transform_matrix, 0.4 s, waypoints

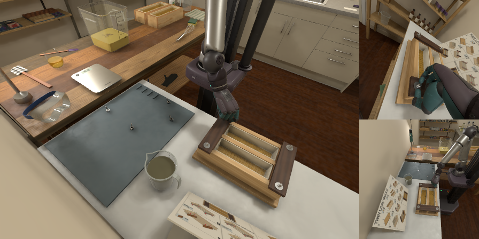R 337 239 93, 0 0 -100, 30 95 1, 8, tips 18 30 107, 18 62 108, 7 45 65, -10 42 58, -22 42 52. Base. Camera 848 344 625, -55 -35 -76, -59 81 5
matrix: -0.953 0.303 0.003 0.337 0.303 0.953 0.004 0.239 -0.002 0.005 -1.000 0.093; gripper: 0.008; thumb: 0.018 0.030 0.107; index: 0.018 0.062 0.108; middle: 0.007 0.045 0.065; ring: -0.010 0.042 0.058; little: -0.022 0.042 0.052
base: 0.000 0.000 0.000

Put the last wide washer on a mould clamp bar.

matrix: -0.953 0.303 0.003 0.337 0.303 0.953 0.005 0.240 -0.002 0.005 -1.000 0.093; index: 0.018 0.063 0.108
